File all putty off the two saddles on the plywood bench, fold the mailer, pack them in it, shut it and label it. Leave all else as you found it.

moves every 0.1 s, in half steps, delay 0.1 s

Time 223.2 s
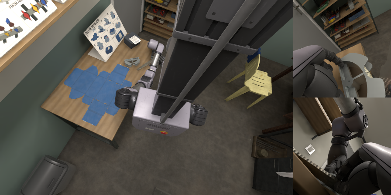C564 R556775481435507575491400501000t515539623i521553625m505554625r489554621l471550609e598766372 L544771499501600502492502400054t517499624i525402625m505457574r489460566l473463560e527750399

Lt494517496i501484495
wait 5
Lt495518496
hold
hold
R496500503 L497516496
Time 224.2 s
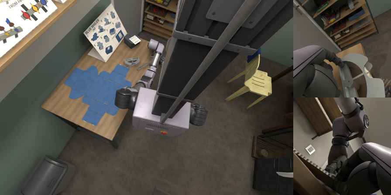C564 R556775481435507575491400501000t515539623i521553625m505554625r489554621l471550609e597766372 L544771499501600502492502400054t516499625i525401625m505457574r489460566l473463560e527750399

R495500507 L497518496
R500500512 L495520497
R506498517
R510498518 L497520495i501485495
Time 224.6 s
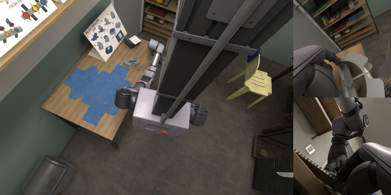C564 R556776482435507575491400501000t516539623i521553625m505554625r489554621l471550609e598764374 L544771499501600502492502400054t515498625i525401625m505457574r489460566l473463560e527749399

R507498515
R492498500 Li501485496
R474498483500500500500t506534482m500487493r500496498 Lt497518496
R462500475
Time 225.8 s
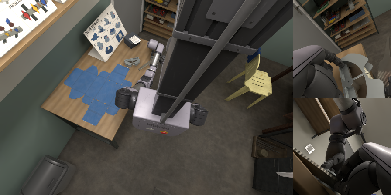C564 R557775483434507575490400501000t515539624i521553625m505553625r489554621l471550609e600761378 L544771499501600502491502400054t515499624i525402626m505457574r489460566l473463560e527750399

R467498476
R489498494r499498499
R511498514 Lt500518496
R524498526
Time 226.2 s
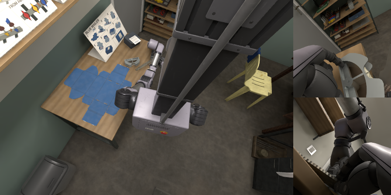C564 R554776480435507575491400501000t516539624i521553625m505553625r489554621l471550609e596767371 L544771499501600502491502400054t515498624i525401626m505457574r489460566l473463560e527749399

R524498526 Lt500519496
R504498507
R481498488 Lt501519496
R476500482
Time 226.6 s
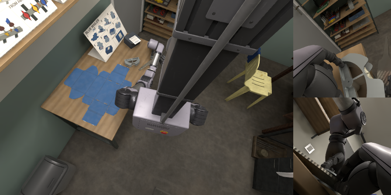C564 R557775483434507575491400501000t515539624i521553625m505553625r489554621l471550609e600761378 L544771499501600502491502400054t515499624i525402626m505457574r489460566l473463560e527750399

hold
hold
hold
R499498504
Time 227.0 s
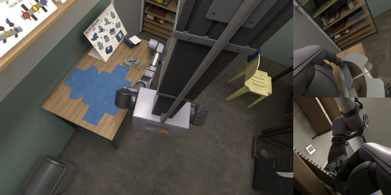C564 R556776482435507575491400501000t515539624i521553625m505553625r489554621l471550609e598764374 L544771499501600502491502400054t515498625i525401626m505457574r489460566l473463560e527750399

R506498511
R511498516
R509498513
R491498498
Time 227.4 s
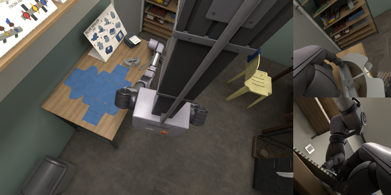C564 R558776484434507575491400501000t516539624i521553625m505553625r489554621l471550609e600761378 L544771499501600502491502400054t516498625i525401626m505457574r489460566l473463560e527749399

R474498483
R464500475
R467498476
R489498494i498478489r499499500
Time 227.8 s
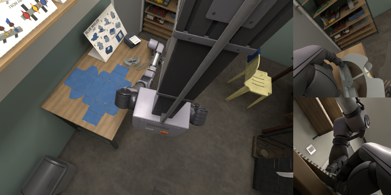C564 R554776480435507575490400501000t515539624i521553625m505553625r489554621l471550609e597765373 L544771499501600502491502400054t516498625i525401626m505457574r489460566l473463560e527750399

R511498514 Lt501519495
R524498526
R524498526 Lt501519496
R504498507r499497499 Lt501519496
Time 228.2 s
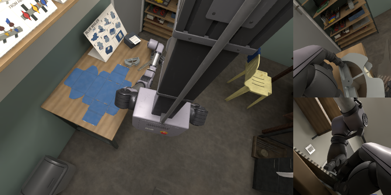C564 R557776483434507575491400501000t516539624i521553625m505553625r489555621l471550609e599763376 L544771499501600502491502400054t516498624i525401626m505457574r489460566l473463560e526749399

R479498486
R464500473
R466498474
R489498494 Li501486495
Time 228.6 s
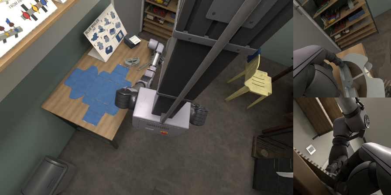C564 R554776480435507575490400501000t515539624i521553625m505553625r489554621l471550609e597765373 L544771499501600502491502400054t516498624i525401626m505457574r489460566l473463560e526750399

R511500514 Li501486495
R524498526
R523498524
R503498505
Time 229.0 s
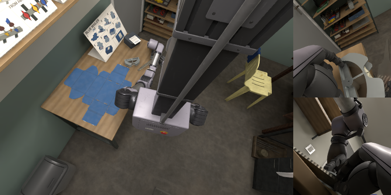C564 R557776483434507575491400501000t516539624i521553625m505553625r489554621l471550609e599763376 L543771499501600502491502400054t516498624i525401625m505457574r489460566l473463560e526749399

R481498488
R478500484
R486500493
Li501486496
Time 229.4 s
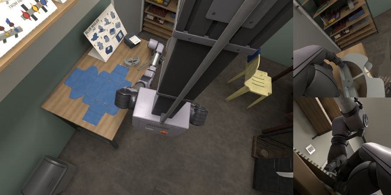C564 R556776482435507575491400501000t515539624i521553625m505553625r489554621l471550609e598764375 L543771499501600501491502400054t516498624i525401625m505457574r489460566l473463560e526749399

Li501486496
hold
Li501486495
R493498497 Li501486495
R497498495 L502516491i501486495
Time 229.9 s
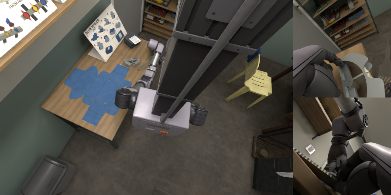C564 R556776482435507575491400501000t515539624i521553625m505553625r489554621l471550609e598764375 L544771499501600502491502400054t516498624i525401626m505457574r489460566l473463560e526749399

R498498490 L500512492502502502500i501486495
R500500490 L500512492502512502500
L498512490500522500500i501486495
L494512493500528500500t499518496i501486495
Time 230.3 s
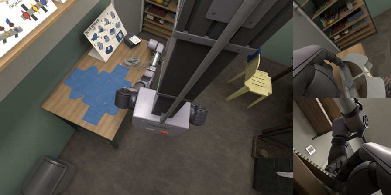C564 R556775481434507575491400501000t515539624i521553625m505553625r489554621l471550609e597766372 L544771499500600502487502401054t518499624i525401626m505457574r489460566l473463560e526750399

L494512493502528500500t497518496
L494512493502528500500t495518496
L494512493500528500500t494517496
L493512493500530502500t493517495
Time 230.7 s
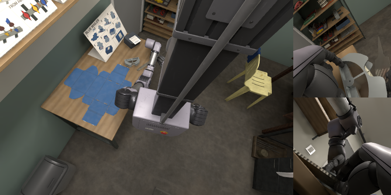C564 R556775480435507575491400501000t516539624i521553625m505553625r489554621l471550609e597766372 L543771498501600502468502405055t520500625i525402626m505457574r489460566l473463560e523751400

L494512491502530500500i501485495
L494512491500528500500t493517495i501485495
L496512491500530500500t494517496
L496510491502530500500t494517496i501484495
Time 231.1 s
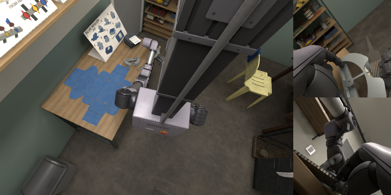C564 R556775481435507575491400501000t515539624i521553625m505553625r489554621l471550609e597766372 L543771497501600502449502414055t517499624i525402625m505457574r489460566l473463560e519751402

L496510491502526500500i501484495
L496512493502516500500i501484495
L495512495i501484495
Li501484495
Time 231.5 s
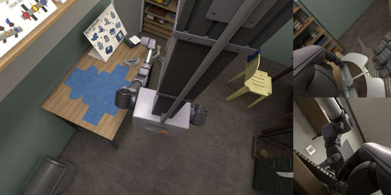C564 R556775480434507575491400501000t516539624i521553625m505553625r489554621l471550609e597766372 L543771496501600501435502424054t516499624i525402626m505457574r489460566l473463560e517750403

hold
Li501485495
R497500507 L495516497
R498500511 L495518497
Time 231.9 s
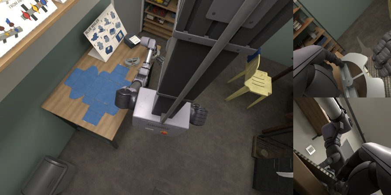C564 R556775480434507575491400501000t516539624i521553625m505553625r489554621l471550609e597766372 L543771496501600501435501424054t516499624i525401626m505457574r489460566l473463560e517750404

R503498514 L497520496500504498500i501485494
R507498515 Li501485494
R509498516 Lt495518496i501485494
R507496513
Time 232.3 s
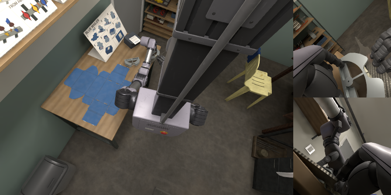C564 R557776482434507575491400501000t516539624i521553625m505553625r489554621l471550609e599763376 L543771496501600501435501424054t516499624i525401627m505457574r489460566l473463560e517750404

R492498500 Li501484493
R474498483 Li501484492
R464500475
R467500476
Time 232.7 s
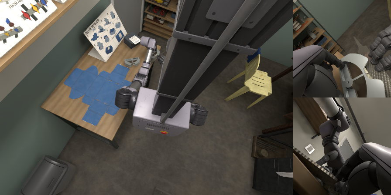C564 R557775482434507575490400501000t515539624i521553625m505553625r489554621l471550609e599763375 L543771497501600501435502424055t514500625i525403627m505457574r489460566l473463560e517750404

R489498494
R511498514i498478488r499499500 Lt498517495i501482494
R526500525 Lt499518496
R523498524 Lt499518495i501482495
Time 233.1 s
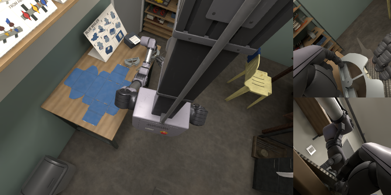C564 R555776481435507575491400501000t516539624i521553625m505553625r489554621l471550609e597765373 L542771496500600501435501424054t514499625i525403624m505457574r489460566l473463560e517749404

R501498506
R479500486t505534482r500497499 Lt500517495i502480495
R466500474 Lt500517496
R466498474 L498518492
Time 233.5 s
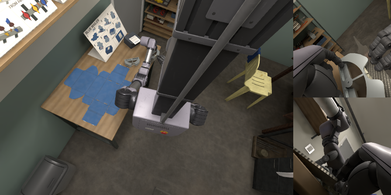C564 R557775482434507575490400501000t515539624i521553625m505553625r489554622l471550609e599763375 L543771496501600501434501425054t514500624i525403625m505457574r489460566l473463560e516750404

R489498494 Lt500517496
R513500516 Lt501518496i502481494
R528500525
R525498523 Li501482494
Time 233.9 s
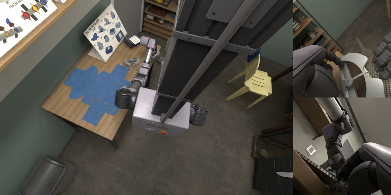C564 R555776481435507575491400501000t515539624i521553625m505553625r489554621l471550609e597765373 L542771496500600501434501425054t515498624i525401625m505457574r489460566l473463560e517750404

R501498506 Li501482494
R479500486 Lt501518496
R466500472
R466500474
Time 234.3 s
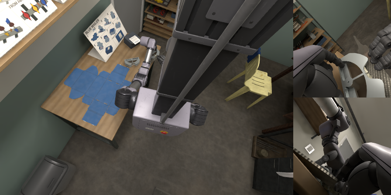C564 R557775482434507575490400501000t515539624i521553625m505553625r489554622l471550609e599763375 L542771496501600501434501425054t515499624i525402626m505457574r489460566l473463560e516750404

R491500494
R515498515 Lt501518496
R528498525
R525498523 Lt502519496
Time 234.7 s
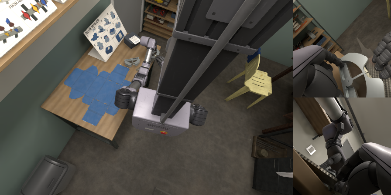C564 R555776481435507575491400501000t515539624i521553625m505553625r489554621l471550609e597765373 L542771496500600501434501425054t515498624i525401626m505457574r489460566l473463560e516750404

R503500505
R478500484 Li501482493
R464502473 L500518490502500498500
R469500476 Li502481492
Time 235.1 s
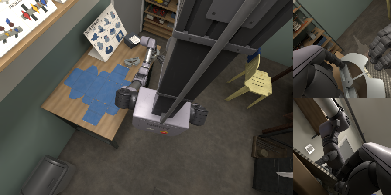C564 R557775482434507575490400501000t515539624i521553625m505553625r489554622l471550609e599763375 L542771497500600501434501425055t516499624i525402627m505457574r489460566l473463560e516750404

R491500494
R513500512 Li501482492
R527498523 Li501483491
R525498523 Li501484492
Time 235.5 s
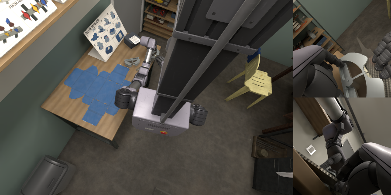C564 R555776481435507575491400501000t515539624i521553625m505553625r489554621l471550609e597765373 L542771496500600501434501425054t516498625i525401626m505457574r489460566l473463560e517750404

R503500505 Li501486492
R481500486 Lt502518496i501485494
R478500482 Li501484495
Li501483496
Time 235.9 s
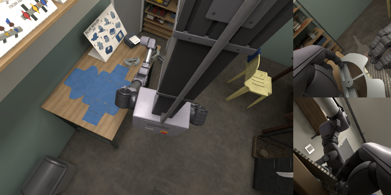C564 R557775483434507575490400501000t515539624i521553625m505553625r489554622l471550609e599763375 L542771497500600501434501425054t515500624i525403623m505457574r489460566l473463560e517750404

R496500499 Li501483496
Li501482496
hold
hold
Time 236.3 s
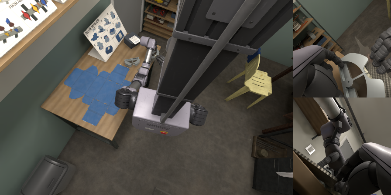C564 R556775482434507575491400501000t515539624i521553625m505553625r489554622l471550609e598764374 L542771496500600501434501425054t516500624i525403624m505457574r489460566l473463560e516750404

Lt503518496i502481495
hold
R499500504
R506500509 Li502481493
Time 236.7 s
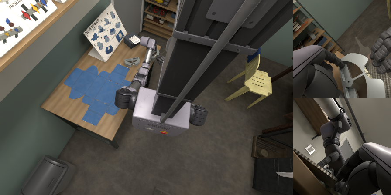C564 R556775482434507575491400501000t515539624i521553625m505553625r489554622l471550609e598764374 L542771496501600502434502425055t516500625i525403627m505457574r489460566l473463560e516750404

R511500514
R513498514 Li501481493
R501498504
R481498488
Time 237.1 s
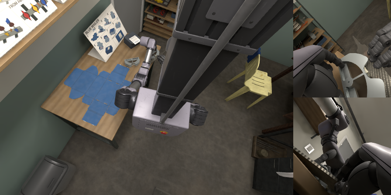C564 R559775484434507575491400501000t515539624i521553625m505553625r489554622l471550609e601760379 L542771496500600502434501425055t516500625i525402626m505457574r489460566l473463560e516750404

R469500476 Li501480492
R464500473
R479500488 Li502480491
R504500507
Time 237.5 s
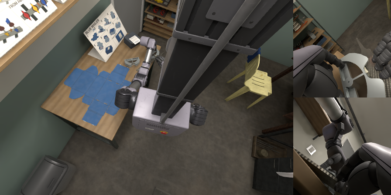C564 R554776480434507575491400501000t515539624i521553625m505553625r489554621l471550609e596766372 L542771496500600501434501425055t516500625i525402627m505457574r489460566l473463560e516750404

R521498522 Li502480491
R528496527 Li502480490
R511498514 Li502482491
R486498493 Li501484492
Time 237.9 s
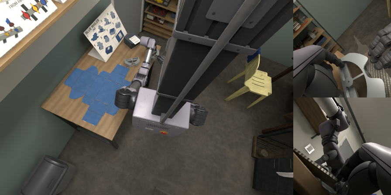C564 R558775484434507575491400501000t515539624i521553625m505553625r489554622l471550609e600761377 L542771496500600501434501425054t516499625i525402626m505457574r489460566l473463560e516750404

R469500478 Lt501517495i501483493
R462500473 Li501481494
R479500486 L502518491i501481495
R506500507 Li501481495
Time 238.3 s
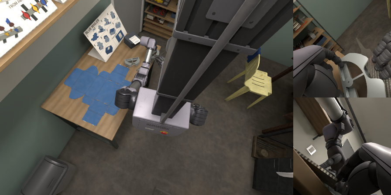C564 R554776480434507575491400501000t515539624i521553625m505553625r489554622l471550609e596766372 L542771496500600501434501425054t516500624i525403624m505457574r489460566l473463560e516750404

R523498522 Li501481495
R528496529 Li501482495
R511498514 Li501481495
R486498493
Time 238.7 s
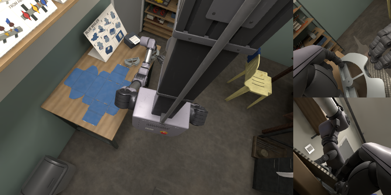C564 R558775484434507575491400501000t515539624i521553625m505553625r489554622l471550609e600761377 L542771496500600501434501425054t516499624i525403625m505457574r489460566l473463560e516750404

R469500476
R464500473t507534482r500497499 Li502480493
R481500488 Li502480493
R506500507
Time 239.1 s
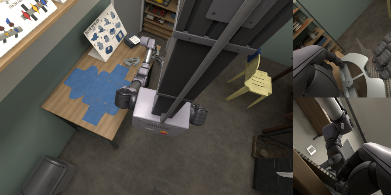C564 R553776480434507575491400501000t515539624i521553625m505553625r489554622l471550609e596766372 L542771496501600502434502425055t516499624i525402626m505457574r489460566l473463560e516750404

R523498522 Li502480493
R528496529 Lt500518497
R513498514
R486498493 Lt500518496
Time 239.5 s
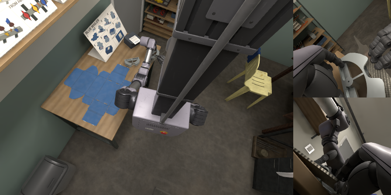C564 R558775484434507575491400501000t516539624i521553625m505553625r489554622l471550609e600761378 L542771496500600501434501425054t516499624i525402626m505457574r489460566l473463560e516750404

R469500476r500496498
R464500473 Li501479492
R479500488 Li502479492
R506498509 Li502479492
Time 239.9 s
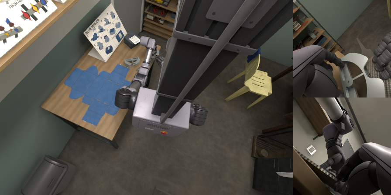C564 R553776480434507575491400501000t516539624i521553625m505553625r489553621l471550609e596766372 L542771496500600501434501425054t516499624i525402626m505457574r489460566l473463560e516750404

R523498522r500498499 Li502479492
R528498527 Li502479492
R511498514 Li502479492
R486498493
